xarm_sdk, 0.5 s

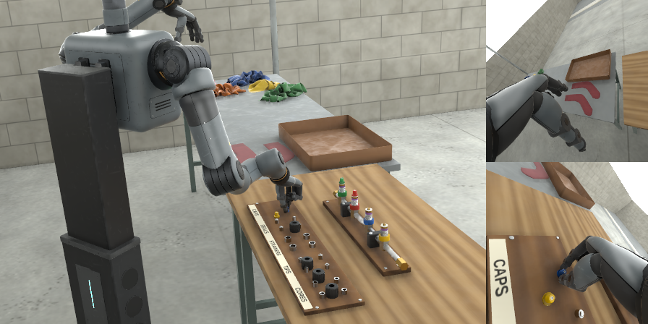R 479 -224 17, 0 0 -100, 100 2 0, 0, tips 16 33 124, 24 56 125, 6 44 72, -13 40 64. L 560 230 531, 0 0 -100, -100 0 0, 96, tips 17 13 122, 29 -106 123, 6 -107 125, -18 -107 121. Base. Camera -1036 -1279 841, 73 59 -34, 61 -79 -7
right.set_servo_cartesian([478.5, -223.6, 17.0, -179.9, 0.2, 90.9])
right.set_gripper_position(1)
right.move_thumb(15.9, 33.3, 123.7)
right.move_index(24.3, 56.4, 125.4)
right.move_middle(5.6, 43.6, 71.8)
right.move_ring(-13.2, 40.3, 63.5)
left.set_servo_cartesian([560.4, 230.1, 530.5, 180.0, 0.0, -90.0])
left.set_gripper_position(850)
left.move_thumb(17.0, 12.7, 122.0)
left.move_index(29.1, -106.0, 123.5)
left.move_middle(5.6, -106.9, 124.6)
left.move_ring(-18.0, -107.0, 121.0)
base.move(0.0, 0.0, 0.0)

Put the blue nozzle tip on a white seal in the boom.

right.set_servo_cartesian([471.0, -274.8, 53.5, -179.8, 0.3, 86.0])
right.set_gripper_position(0)
right.move_thumb(17.6, 39.4, 122.0)
right.move_index(23.3, 50.6, 124.0)
right.move_middle(5.6, 43.6, 69.4)
right.move_ring(-13.2, 40.8, 61.3)
left.set_servo_cartesian([560.4, 229.9, 530.5, 180.0, 0.0, -90.0])
base.move(-0.1, 0.0, 0.0)
